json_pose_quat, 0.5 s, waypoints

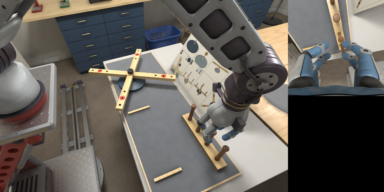R 718 -327 160, 0 0 -100, 98 -21 0, 32, tips 19 -24 147, 18 24 147, -18 24 147, -18 -24 147. Base. Camera 448 -479 608, 20 63 -75, 94 -35 -4
{"arm": {"position": [0.718, -0.327, 0.160], "rotation": [0.002, -0.778, -0.628, -0.001], "gripper": 0.032, "thumb": [0.019, -0.024, 0.147], "index": [0.018, 0.024, 0.147], "middle": [-0.018, 0.024, 0.147], "ring": [-0.018, -0.024, 0.147]}, "base": [0.000, 0.000, 0.000]}

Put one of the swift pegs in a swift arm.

{"arm": {"position": [0.739, -0.389, 0.153], "rotation": [0.000, -0.704, -0.710, -0.002], "middle": [-0.018, 0.023, 0.147], "ring": [-0.018, -0.023, 0.147]}}
